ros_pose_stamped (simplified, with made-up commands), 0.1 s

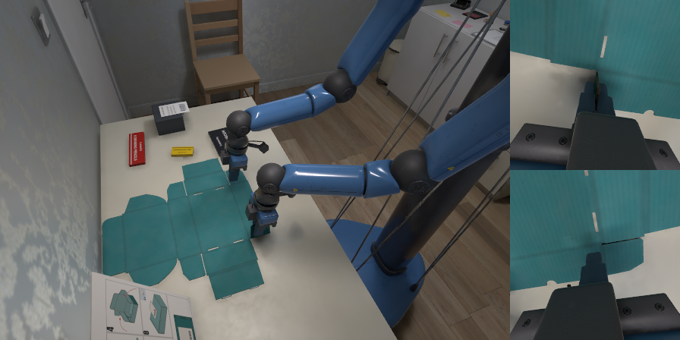R 576 -174 54, 12 1 -99, 8 -100 0, 0. L 546 37 41, 14 1 -99, 8 -100 0, 6. Base. Camera 686 506 825, -18 -66 -73, -97 25 1
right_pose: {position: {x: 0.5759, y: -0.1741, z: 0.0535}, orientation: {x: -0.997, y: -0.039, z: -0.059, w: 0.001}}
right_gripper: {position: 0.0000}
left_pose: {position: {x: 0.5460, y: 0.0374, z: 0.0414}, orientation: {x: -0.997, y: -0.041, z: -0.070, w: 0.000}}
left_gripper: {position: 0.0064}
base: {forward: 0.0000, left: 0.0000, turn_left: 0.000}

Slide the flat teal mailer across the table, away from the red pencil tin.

right_pose: {position: {x: 0.5775, y: -0.1796, z: 0.0542}, orientation: {x: -0.998, y: -0.035, z: -0.050, w: 0.003}}
left_pose: {position: {x: 0.5161, y: 0.0499, z: 0.0411}, orientation: {x: -0.997, y: -0.035, z: -0.069, w: 0.001}}
left_gripper: {position: 0.0003}
base: {forward: 0.0000, left: -0.0001, turn_left: 0.000}
